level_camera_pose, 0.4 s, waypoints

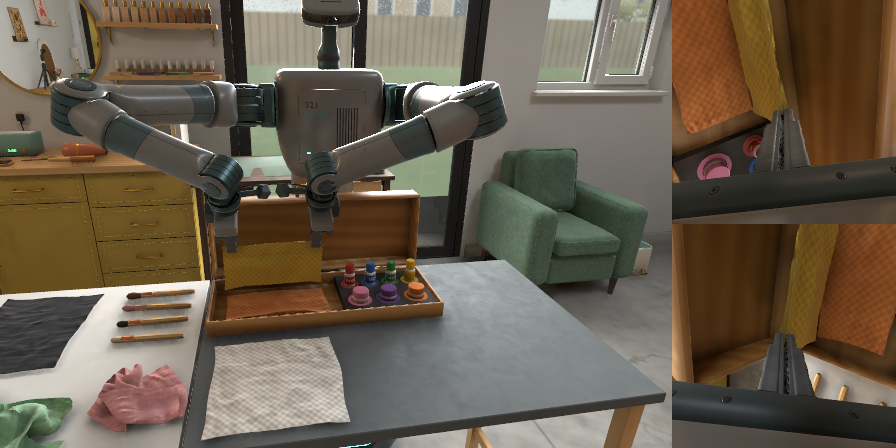R -252 445 1004, -10 83 55, 13 56 -82, 2. L -47 445 1040, -9 83 55, -14 -56 82, 2. Base. Camera 600, 0 36 93, 100 -1 0
R437611501490583555513556418002 L488611510491583555486444582002 B500500500

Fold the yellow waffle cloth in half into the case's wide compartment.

R437612504490582557513558419001 L488612513491582557486442581001
